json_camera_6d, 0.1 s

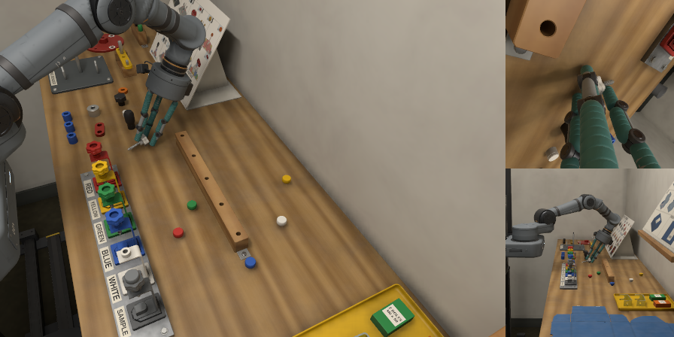R -293 -87 1015, -44 81 38, 23 51 -83, 31. Base. Camera 672, 4 -73 -69
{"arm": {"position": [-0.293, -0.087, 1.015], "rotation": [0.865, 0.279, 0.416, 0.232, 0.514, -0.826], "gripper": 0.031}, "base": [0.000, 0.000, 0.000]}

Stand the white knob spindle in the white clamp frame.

{"arm": {"position": [-0.293, -0.089, 1.014], "rotation": [0.865, 0.279, 0.417, 0.232, 0.514, -0.826], "gripper": 0.000}, "base": [0.000, 0.000, 0.000]}
